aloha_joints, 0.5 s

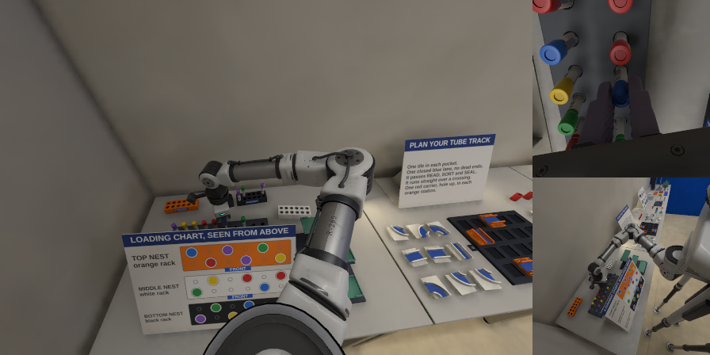R joints 29 100 -103 114 95 -73 148, 642 203 882, -1 2 -100, 90 43 0, 15. Torso joints 667. Base. Camera 253 8 1465, 74 7 -67, 9 -100 0
[0.501, 1.750, -1.804, 1.987, 1.655, -1.273, 2.576, 0.13, 0.667, 0.000, 0.000, 0.000]

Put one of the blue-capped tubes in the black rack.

[0.540, 1.829, -1.699, 1.926, 1.785, -1.352, 2.495, 0.10, 0.667, 0.000, 0.000, 0.000]
